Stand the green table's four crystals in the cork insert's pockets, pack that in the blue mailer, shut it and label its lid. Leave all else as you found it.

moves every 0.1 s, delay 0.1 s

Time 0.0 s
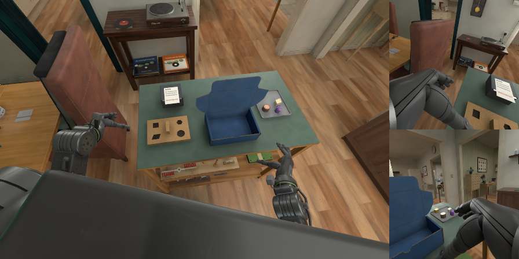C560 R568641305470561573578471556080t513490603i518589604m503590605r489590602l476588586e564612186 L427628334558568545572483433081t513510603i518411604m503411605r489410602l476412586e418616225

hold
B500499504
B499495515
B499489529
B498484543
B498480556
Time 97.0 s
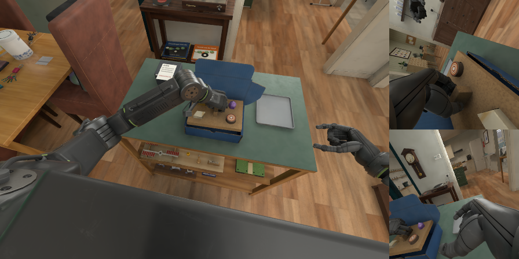C560 R586600302421547540545500589035t512506604i512572605m505536562r491534556l482532550e607584189 L520626346508591541402499520011t512472605i520449605m505449605r491464547l482465543e429601303

L501519500501500503500
L500524499
L499529499
L498532499
L499532499
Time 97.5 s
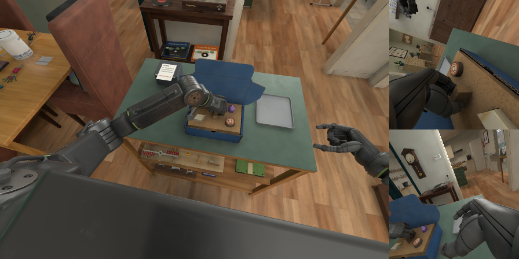C560 R586600302421547540545500589035t512506604i512572605m505536562r491534556l482532550e607584189 L520635347505591542402497520011t512472604i520449605m505449605r491464547l482465543e431604301

L499528499
L499518499
L499509499
hold
Lt500483494m500510496
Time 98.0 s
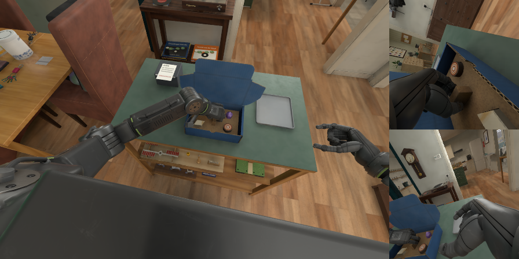C560 R586600302421547540545500589035t512506604i512572605m505536562r491534556l482532550e607584189 L520645347505591542402497520011t512472604i520449605m505449605r491464547l482465543e431606299

hold
hold
L497500501501500501500
L496502502
L495503503
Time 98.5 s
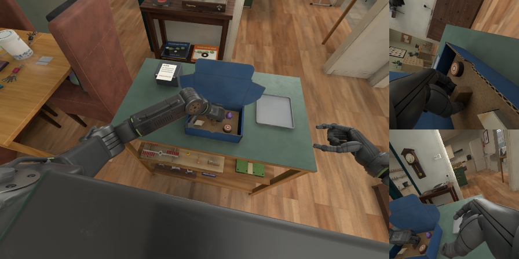C560 R586600302421547540545500589035t512506604i512572605m505536562r491534556l482532550e607584189 L520645348505591542402496520011t512473605i520449605m506449605r491464547l482465543e431606299

hold
L497500501
hold
L500499499
L502499499
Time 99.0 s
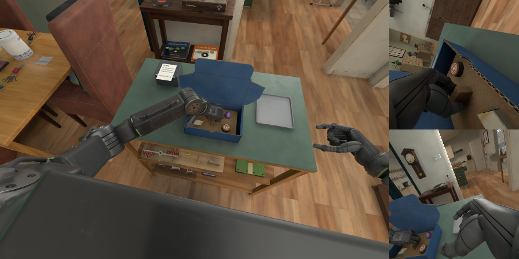C560 R586600302421547540545500589035t512506604i512572605m505536562r491534556l482532550e607584189 L519646348504590542402496520011t512473605i520449605m506449605r491464547l482465543e431605299

L502500498
L501501498
L500501498
L500501499
L499501499
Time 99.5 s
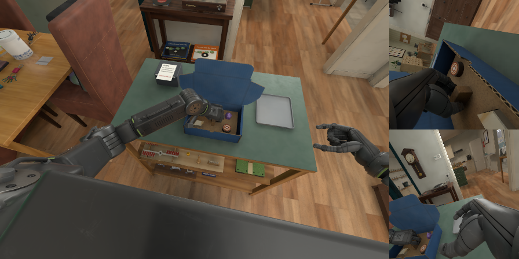C560 R586600302421547540545500589035t512506604i512572605m505536562r491534556l482532550e607584189 L520647348504590542402496520011t512473605i520449605m506449605r491464547l482465543e432606298

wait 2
L499501499t500487496i499506498m499507497
Lt500495499i500502500m500503499
Lt500501500i500499500m500499500
Lt500501500
Lt500501500i500498500m500498500
L499500500t500502500i500497500m500497500
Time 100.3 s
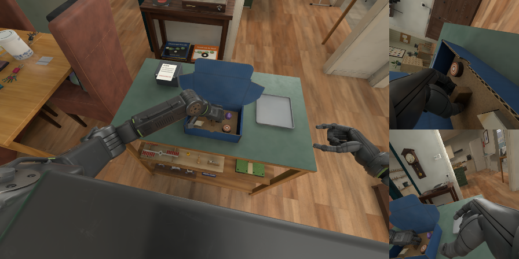C560 R586600302421547540545500589035t512506604i512572605m505536562r491534556l482532550e607584189 L520648348504590542402496520015t512475605i520448605m505448605r491464547l482465543e432606299

Lt500506500i500494500m500494500r500501501l500500501
Lt500509499i500491500m500491500l501502502
Lt501507499i500494500r500502505l500502504
Lm500496500r500501504l500501503
Li500499500l500500502
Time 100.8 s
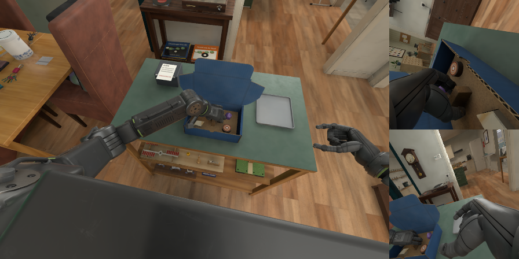C560 R586600302421547540545500589035t512506604i512572605m505536562r491534556l482532550e607584189 L520648348504590542402496520032t512483604i520439605m505439605r492466550l482467546e432606299

Lr500500502l500500501
L499498499l500500501
L499490499r500500502l500500501
L499481499r500500502l501500501
L499470500l501500501
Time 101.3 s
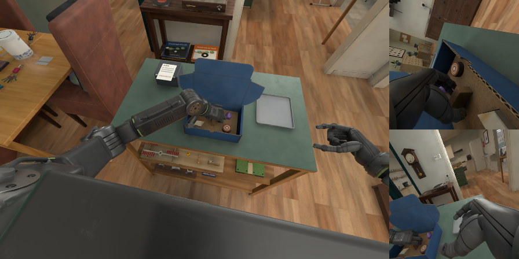C560 R586600302421547540545500589035t512506604i512572605m505536562r491534556l482532550e607584189 L520646348504590543402495520033t513484604i520438605m506438605r492466554l482467548e432605299

L499464499r500500502l501500501
L499464499l500500501
L499470499l500500502
L498480500
hold
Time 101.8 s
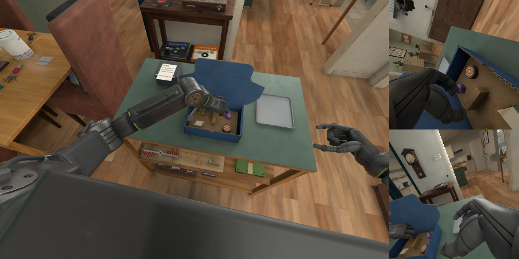C560 R586600302421547540545500589035t512506604i512572605m505536562r491534556l482532550e607584189 L520633348504590543402495520033t513484604i520438605m506438605r492466556l482467550e431602302

hold
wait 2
Ri501500500
Rt500498501i501503501m500500504
Rt500493501i503508501m499505519
Rt500488500i505513500m499524537
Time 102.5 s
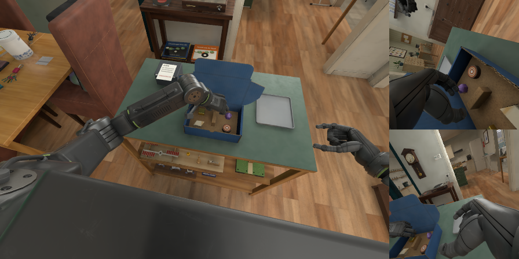C560 R586600302421547540545500589040t512504605i513576606m505536568r491534556l482532550e607584189 L520632348504590542402495520033t513484604i520438605m506438605r492466556l482467550e431602303

Rt500486498i505513498m499544537
Ri505509498m499547523
Rm502530506
Rm501515500
hold
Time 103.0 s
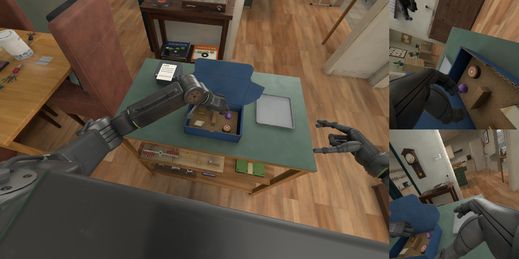C560 R586600302421547540545500589080t512490603i520589604m505586605r491534556l482532550e607584189 L520632348504590542402495520033t513484604i520438605m506438605r492466556l482467550e431602303

hold
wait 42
R493496509499497501500t500505501i500498500m500498500 L498499498496498498500t500499500i500501500m500501500
R486492520499494502500t500512501i500493501m500493500 L497498497492495496500t500498500m500502499
R477488535498490503500t500516501i500488501m500488500 L495498497487492495500t500492499i500504500m500505499r500500498l500500498
R471485545498487504500t500514501i500486501m500488500 L494498497485490494500t500499500i500501500m500501500r500501500l500500499
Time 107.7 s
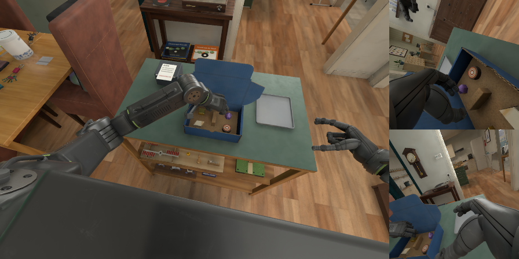C560 R584599306419546536541501591074t512498604i520584605m505585605r491534556l482532550e612582196 L519632348505592538401499517031t513483604i520439605m505440605r492466556l482467550e430602302

R469483549497487503500t500513500i500488500m500488500 L493498497483489493500t500494499i500503499m500503499r500500499
R471483548497488502500t500513500i500489500m500488500e525485568 L493498497483489493500t500503501i500498500m500498501r500500501l500500501
R471482547497490500500t500505500i500489500m500488500e509507567 L493498496483489492500
R469481550498491499500t500504500i500490500m500489500 L493498496483489492500
R464479553498492495500t500503500i500495500m500495500 L492498496482488492500m500499500
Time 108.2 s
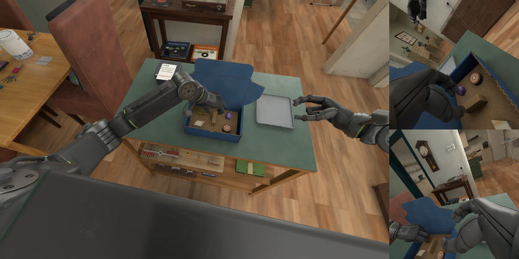C560 R572593324412544520525506597038t512514605i520565606m505565605r491534556l482532550e621579222 L517632346510598517401510501029t513481604i520440605m506440605r492466555l482467550e429603300

R461478556499494492500i500497500m500497500 L492499496481488492500
R460477556500496488500t501501500i500498500 L492498496481488492500
R460477556501498485500t501507499i500494499m500495499r500500499l500501499 L492498496481488492500
R461478553501500483500t500501500i500499500m500499500r500499500l501500500 L491498495481487492500
R461479551502501482500i500501500r500499500 L491498495481486492500
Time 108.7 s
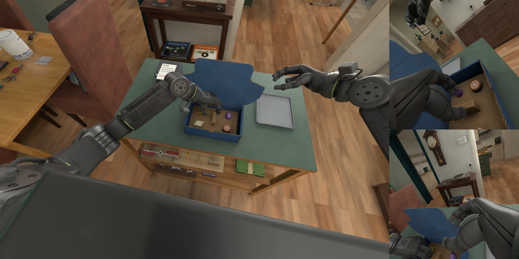C560 R558586346417555512518505598026t513520604i520558605m505559605r491534555l482533550e613585253 L515631344520598494404518481030t513482605i520439605m506440605r492466556l482467550e427606297

R464485543502502485500r500500501 L491499494482485493500
R468493532502502489500r500501500 L491499494483485493500
R477499520501502493500 L491499493484484494500
L491499492484483494500
R494500503 L491498492485481495500
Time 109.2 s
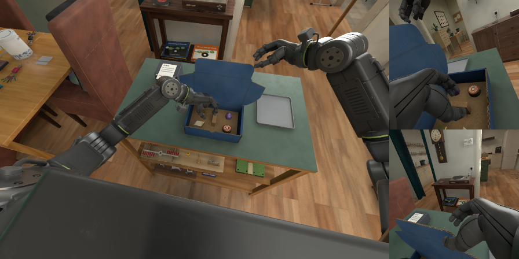C560 R546582361428568514520500598029t512518605i520560605m505560605r492534556l483532550e605584270 L512630341534591475414519454030t513482605i520439605m506440605r492466556l482467550e424608291

L491499492486480495500
L490498492488479497500
L490498491490479498500
L490498490492478500500e493510477
L490498489493478501500
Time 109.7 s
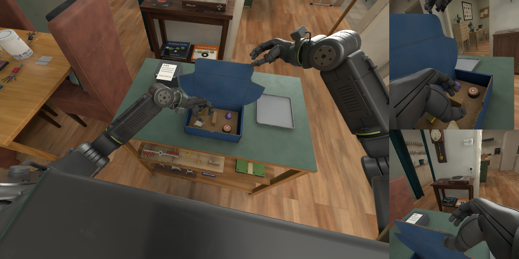C560 R545582362428568515520500598029t512518605i520560605m505560605r492534556l483532550e604584270 L508630338546584472432513428030t513482605i520439605m506440605r492466556l482467550e419612283

L491498489495477503500
L491497489496477504500
L491497489497477505500
L491497489497477505500
L492498490498477505500
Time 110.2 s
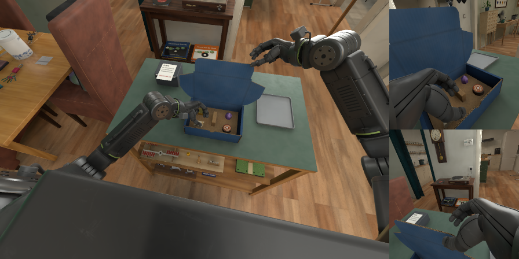C560 R545582362428568515520500598029t512518605i520560605m505560605r492534556l483532550e604584271 L505629334549585482458505410030t513482605i520439605m506440605r492466556l482467550e419616274

L493500490498477506500
L496503490498480505500
L499507492499485504500
L501508494499491502500
hold
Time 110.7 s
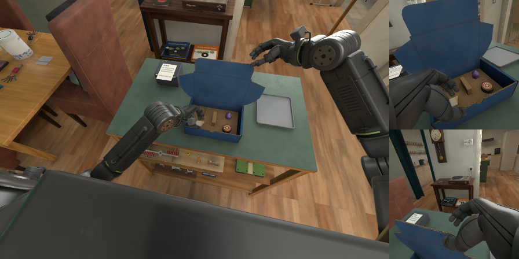C560 R545582362428568515520500598029t512518605i520560605m505560605r492534556l483532550e604584271 L503630331547588491481501402030t513482605i520439605m506440605r492466556l482467550e423620266

L501502498500498501500
hold
hold
hold
hold
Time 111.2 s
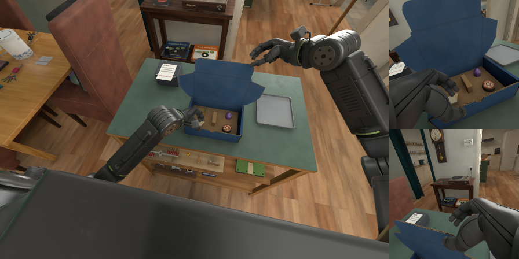C560 R545582362428568515520500598029t512518605i520560605m505560605r492534556l483532550e604584271 L503631331546588493483500401030t513482605i520439605m506440605r492466556l482467550e424620266

L499500499
L500500499
hold
L500500499
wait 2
R491507501t500501500i500499500 L505510499t500498500i500502500m500502500
R483515503t500506499i500497499m500497499r500500499l500500499 L509520499t500495499m500502499
R477520504t500502500i500498500m500499500r500499500l499500500 L513527498499500500500t500498500i500501500m500502500
R477520504t500505499i500498499m500498499r500500499 L513526498t500496499i500501500m500502499
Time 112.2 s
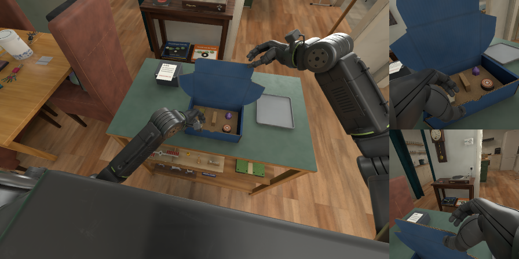C560 R542586363428568514520500598024t513522604i520558605m505558605r492534555l482533550e602586272 L506636331546588492483500401025t513479604i520441605m505441605r492466556l482467550e426621264

R484514502t500498500i500500501m500500501r500500501 L509518498t500501500m500500501
Rl501500500 L505510498
R496503499r500500501l501500500
Rr500500502
hold
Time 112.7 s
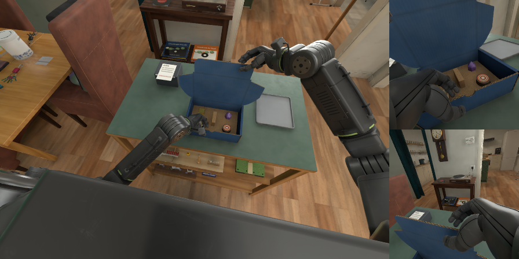C560 R538589364429568515520500598026t512520604i520558606m505559606r492534553l482532550e599588273 L508641331546588492483500401025t513479604i520441605m506441606r492466556l482467550e428622264

Rr500500503
hold
Rr500500504
L498499500
L498499501
Rr499501505
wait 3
Rt500504500i500493499m500494499r500500502 Lt500496500i500504500m500506499
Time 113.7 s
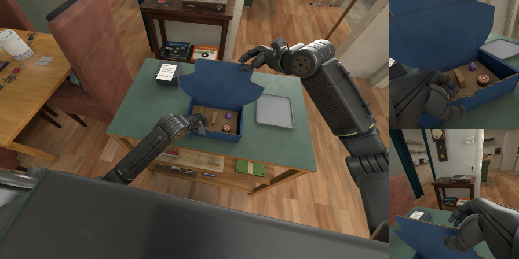C560 R538589364429569515520500598026t512520604i520558606m505558606r491534554l482532550e599587273 L508641331546588492483500401025t513479604i520442605m506441606r492466556l482467550e428622264

Rr500500501
Ri500493500m500494500 Li500504500m500506499
Rt500504500i500495500m500495500 Lt500497500i500504500m500505500
Ri500495500m500496500 Lt500497500i500504500m500504500
Rt500503500i500494500m500495500 Li500504500m500504500
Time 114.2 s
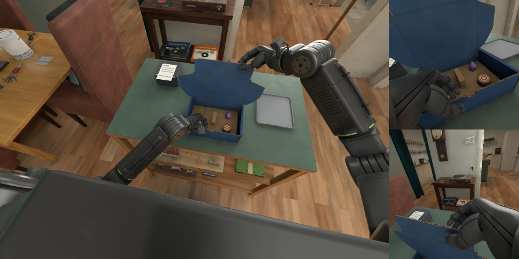C560 R538589364429569515520500598011t513525604i520549605m505550605r491534553l482532550e599588273 L508641331546588492483500401013t513475604i520448605m506450605r492466556l482467550e428622264

Rt500504500i500495500m500495500 Lt500497500i500504500m500505500
Rt500504500i500494500m501495500 Lt500497500i500504500
Rt500504501m500495500 Lt500497500i500505500m500505500
Rt500504500m500496500 Lt499496500i500505500m500505500
Rt501507498i499496498m500498498r500500502 Li500505500
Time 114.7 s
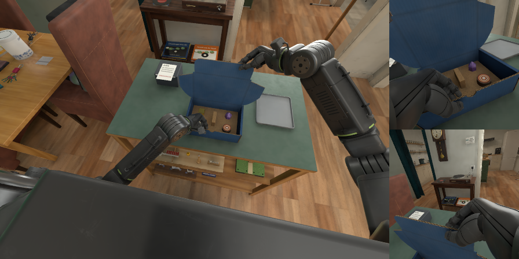C560 R538589364429569515520500598001t513529605i520542606m505543606r491534553l482532550e599588273 L508641331546588492483500401003t513470604i520454605m506455606r492466556l482467550e428622264

Rt502518492i497491496m499493495r500501500l500501498 Lt500496501i500504500m500500499
Rt504528485i496486493m499489492r500501498l501500498 Lt500499500i500501500m499502499
Rt504529485i496486493m499489493l501500498 Lt501488495i498506497m499508496r500500499l501500499
Rt504529485i496485493m500489494r500501498l501500498 Lt503477488i497511494m498514493r500500497l501500498
Rr500501498 Lt504470483i496515492m498517490
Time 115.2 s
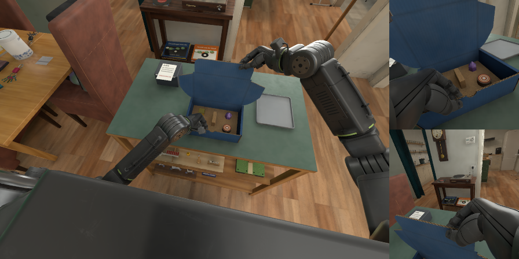C560 R538590364428568514520500598000t513531604i519541605m504541604r492536550l483533547e599588273 L508641331546588492483500401000t513467604i520457605m506457605r492466554l482467549e428622264

R498501498502500500500i496485492l500500498 Lt504472484l501500498
R497501496507500499500r500501498l500500498 Lr500500498l500500498
R497502494512500497500 Lt504472485r500500498
R496503492517500496500 Lr500500498l500500498
R496503491521500496500t503528485r500500498l500501498
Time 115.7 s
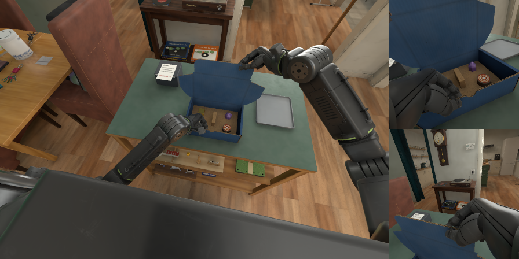C560 R538590363430568522520489597000t513531604i520541605m504541604r492537548l482533545e600590270 L508641331546588492483500401000t512467603i520457605m506457605r492466551l482467546e428622264

R496504491523500496500 Lr500500498l500499498
R495505490524500495500
R495506490524500495500
R495506490524500495500i494482491l500501499 Lr500499498l500499498
R494506491524500495500t501526487i494481490
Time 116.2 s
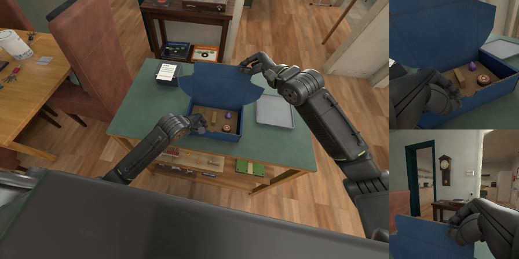C560 R537590360434561543518457589000t515533603i520543606m504541604r492536547l482534543e600598261 L508641331546588492483500401000t512467603i520457605m506457605r492466549l482466544e428622264

R494507491523500495500
R494508490523499495500
R494510490523499494500t499525487i493479489 Lr500499499
R494512489524499494500
R493513489524500494500
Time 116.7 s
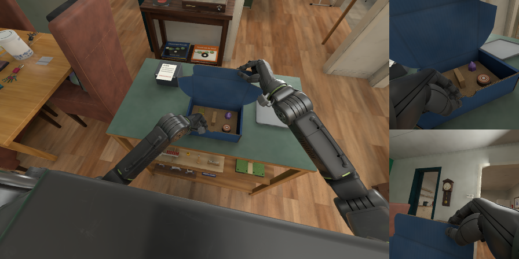C560 R536591357438549561514430570000t516534603i521544606m504540604r492537546l482535542e596606252 L508641331546588492483500401000t512467603i520457605m506457605r492465547l482465543e428622264

R493514489523500493500t501526486i494481491m500489493
R493515490523500493500
R493516491523500493500
R493517491523500493500
R494518493522500492500
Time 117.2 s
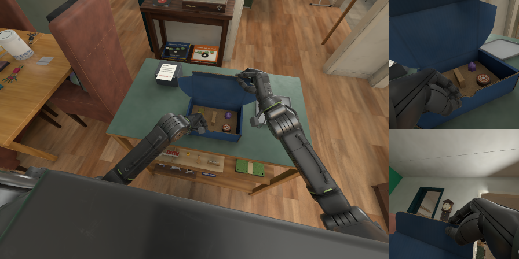C560 R535594352442530575505409541000t516535602i521545606m505542604r492537546l482535542e589614244 L508641331546588492483500401000t512467603i520457605m505457605r492465547l482465543e428622264

R494519494522500491500
R495519495521500490500
R496518496519500491500
R496515497516500492500
R497512498511500494500
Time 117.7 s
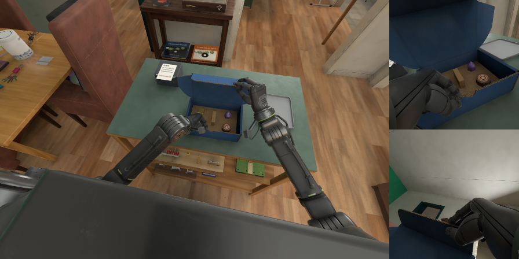C560 R535600350444515582494401515000t515534603i521544606m505543605r492536547l482535542e583617242 L508641331546588492483500401000t512467603i520457605m505457605r492465547l482465543e428622264

hold
Rt502526486i495482492m499486491
hold
hold
R499510502500500495500t502521490i497487494m499489494 Lt503478490i497510496m498513493r500499500
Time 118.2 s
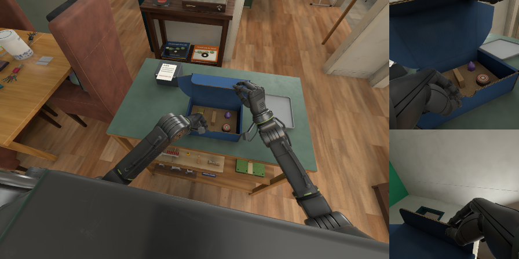C560 R534601350444514582492401511000t515534603i519544606m505542604r492536547l482535542e583618242 L508641331546588492483500401000t512467603i520457605m505457605r492465547l482465543e428622264

R501518504500500492500t501507497i500496498m500496498 L499499499t501492498i499504499m499504498
R503524507499500489500t501500500i501501500m499500500 Lt500501500i501500500m500499500r500501500
R504525510499499488500t500499500i501502501m499500500 Lt500501500i501499500r500501500
R504523512498499489500t500499499i500502500m499500499 Lt500502499i500498499m500499499
R504518511498499491500t500499499i499502500m500499498 Lt500502499i500498499m500498499
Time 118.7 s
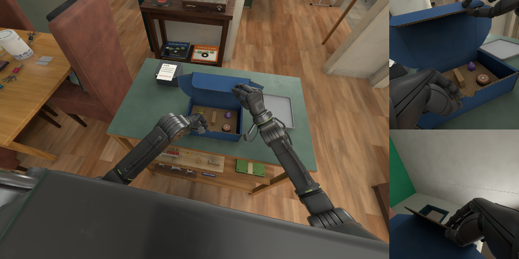C560 R536608352446520582480403511006t514530604i520547607m506550607r492536547l482535542e585616245 L508641331546588492483500401002t512469604i520455605m506455606r492465547l482465543e428622264

R501502502499500496500t500496499i499506499m499501497r500499501l500500501 Lt500505500i500494500m500493500r500500501l500500501
R499486491499500500500t499489500i500516499m499505497l500499503 Lt500511500i500488500m500486499r500501503l501502502
R503474481t499487501i500512499m500506497r500498505l501498505 Lt500510501i500487501m500487500l500502504
R510469474499501502500t499492501m500506498r500499504l500499503 Lr500501506l500501503
R517475469495501503500t499499501i500501499r500499506 Ll500500502
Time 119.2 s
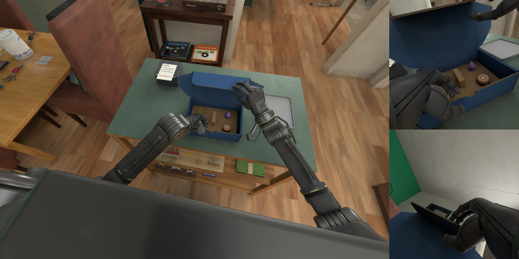C560 R537604349446523581478403512029t513518604i519561606m505559604r492534550l482533547e590614242 L508641331546588492483499401026t512480604i520442605m506441605r492466551l482467546e428622263

R521483466489501506500m500500501l500500501 L499497499i500499500l500500501
R518492470484501508500i501498500r500499504 L494488500l500500501
R514497477481502510500r500500502 L487478502501499499500r499500502l500500501
R511500484480502511500l501500501 L480469508505496497500l500500501
R510502488480503512500i500499500l500500501 L474467514509493494500l500500501
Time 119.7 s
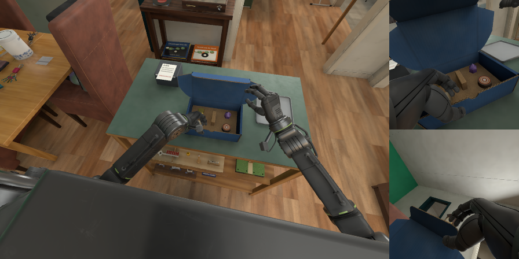C560 R544601338445533577488406533027t513520605i520559605m505559605r492534555l482533548e598610229 L505636332547588494485501401028t512481604i520441605m506440605r491467555l482467548e426621264

R512503492480503513500l500500501 L473471518513490491500l500500501
R514503495481504514500l500500501 L474477519515488489500l501500501
R517503499483505516500l501500502 L475482520516486489500l501500501
R520503503484507516500 L475483522517486488500
R521504507484508517500 L472481526516487487500l500500501
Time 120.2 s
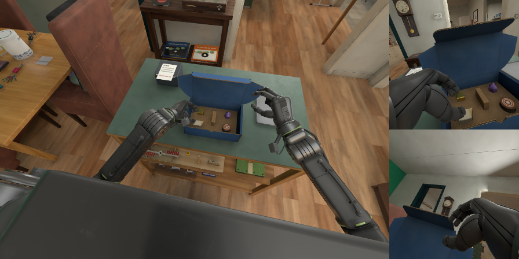C560 R550602337442541570509417556026t513520605i520559605m505559605r492534555l482533550e600608225 L495626341558579518502521402028t512481604i520441605m506440605r491467556l482467549e422621257

R523504510484508517500 L468479531514489485500
R523504512483507516500 L463475537507494484500e476488512
R523503513482505515500 L461474541500501484500
R521503513481503513500 L463474541493507486500
R520503512480501512500 L467476538489511489500
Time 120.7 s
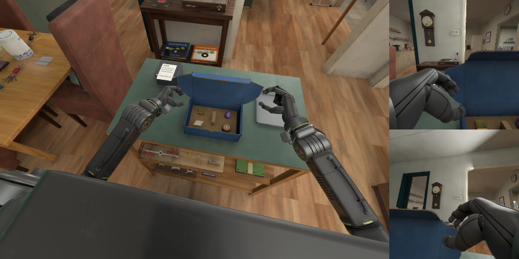C560 R559604341438544565531438572026t513520605i520559605m505559605r492534555l483533550e602606226 L483616356572564527512527404028t512481604i520441605m506440605r491467556l482467550e411615263

R520502511479499510500 L471478534486514491500
R519501510478497509500 L474479531485515492500
R519501510478496508500e541443526 L478480532484515493500
R518501510477495508500e539435530 L483481533485514493500
R518502510477495507500 L496485531489511495500
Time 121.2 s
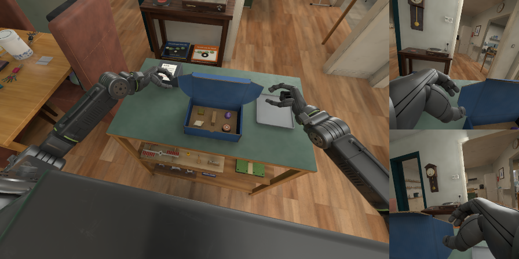C560 R565606346429552547534466588026t513520605i520559605m505559605r492534555l483533550e616589235 L473609368581558499495506400028t512481604i520441605m506440605r491467556l482467550e397597282

R520502511477495507500 L508490526
R520502514478496507500 L512495516
R517500517479496506500e505464532 L508498508499501500500
R506499522485496505500e496485532 L503499502
R496498524491497503500e491498532
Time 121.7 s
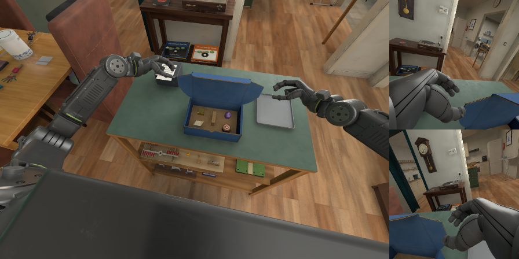C560 R571607352421556525529498596026t513520605i520559605m505559605r492534555l483533550e622569248 L475606375582556491489500401028t512481604i520441605m506440605r491467556l482467550e402595290

R493498519
hold
hold
R499499500
R499499499500500500500 L500499498
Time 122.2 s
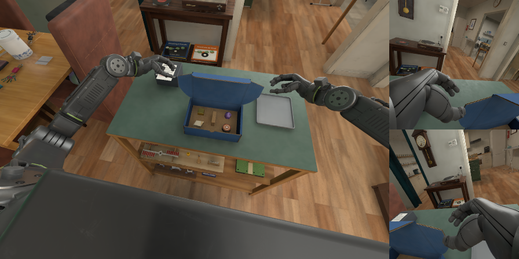C560 R570607356420556523528500596026t513520605i520559605m505559605r492534555l483533550e620570253 L476606375582556491489500401028t512481604i520441605m506440605r491467556l482467550e402595290

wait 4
L500499498
hold
hold
hold
R490505503500499500500t500502500 L509506496t501498500i500501500m500501500
R481510507t500507499i499497500m500498500r500500499l500500499 L517513494500498500500t501491498i500505499m499504499r500500499l500500499
R474515509500498500500t500502500i500499500m501500500r500499500l500499500 L524518493t501498500i500502500m500501500l501500500
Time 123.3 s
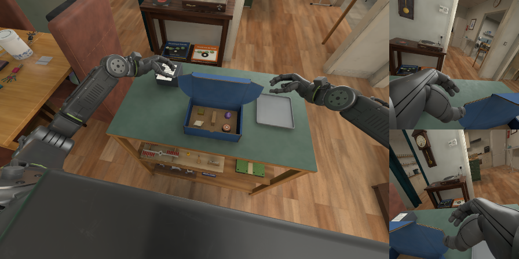C560 R568608357420556522527501596024t513522604i520558605m505559605r492534555l482533550e619571255 L478608374582556491489500401025t513479604i520442605m505441605r491467556l482467550e403596290

R474515509t500499500m500499500 L524517495t501492498i499505499m500504499r500500498l500500499
R481511505 L518511497t500503501i500499500m500500501r501500500l500500501
L510506497r500500501
Rr500501500l500501500
hold
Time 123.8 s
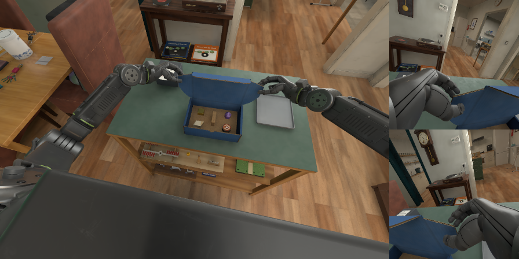C560 R561612359420556521526501597024t513521604i520557605m505558605r492533556l482532550e616573259 L484612373582556492491500400022t513477604i520443605m505442605r492467555l482467550e406600290

hold
hold
Rt500505500i500495500m500496500 Lt500495500i500504500m500506499
R499499499
Rt500505500i500495500m500496500 Li500504500m500505500
Rt500504500i500495500m500496500 Lt500496500i500504500m500504500
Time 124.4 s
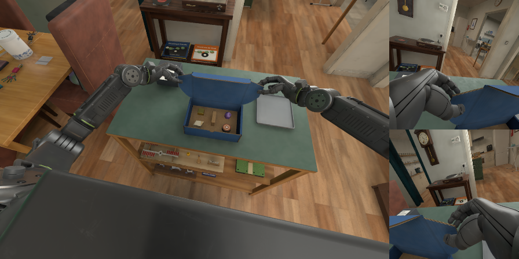C560 R561612360420556522526501596016t513525604i520553605m505555605r492534556l482533550e616573259 L484613373582556492491500400015t513475604i520446605m505447605r491467556l482467550e407600290

Rt500504500i500495500m500496500 Lt500496500i500504500m500504500
Rt500504500i500495500m500496500 Lt500496500i500504500m500505500
Rt500504500i500495500m500496500 Lt500496500i500504500m500505500
Rt500504500i500495500m500496500 Lt500496500i500504500m500505500
Rt500505500i500494500m500496500 Lt500496500i500504500m500505500
